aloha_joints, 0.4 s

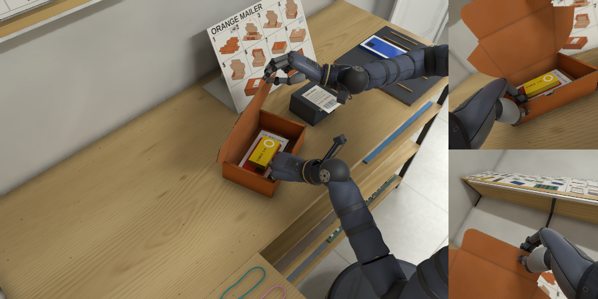R joints 40 37 -56 113 -28 -45 88, 630 -84 1126, 78 32 -54, 58 -2 82, 0, tips 15 43 123, 21 57 126, 4 54 125, -10 43 56, -22 42 51. L joints 12 13 -36 109 -3 -63 46, 526 31 914, 22 -27 -94, -97 0 -23, 0, tips 15 -40 124, 23 -52 126, 7 -52 124, -10 -43 56, -22 -42 51. Torso joints 790. Base. Camera 347 742 1855, 29 -58 -76, -89 -45 0
[0.218, 0.232, -0.628, 1.904, -0.052, -1.100, 0.809, 0.00, 0.015, -0.040, 0.124, 0.023, -0.052, 0.126, 0.007, -0.052, 0.124, -0.010, -0.043, 0.056, -0.022, -0.042, 0.051, 0.696, 0.654, -0.972, 1.966, -0.491, -0.792, 1.530, 0.00, 0.015, 0.043, 0.123, 0.021, 0.057, 0.126, 0.004, 0.054, 0.125, -0.010, 0.043, 0.056, -0.022, 0.042, 0.051, 0.790, 0.000, 0.000, 0.000]

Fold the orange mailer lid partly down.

[0.222, 0.232, -0.627, 1.902, -0.048, -1.102, 0.807, 0.00, 0.019, -0.069, 0.110, 0.019, -0.033, 0.117, 0.005, -0.039, 0.117, -0.010, -0.044, 0.056, -0.022, -0.042, 0.051, 0.531, 0.531, -0.911, 1.693, -1.364, -0.633, 2.090, 0.00, 0.016, 0.067, 0.112, 0.020, 0.038, 0.117, 0.004, 0.038, 0.116, -0.011, 0.043, 0.056, -0.021, 0.041, 0.052, 0.789, 0.000, 0.000, 0.000]
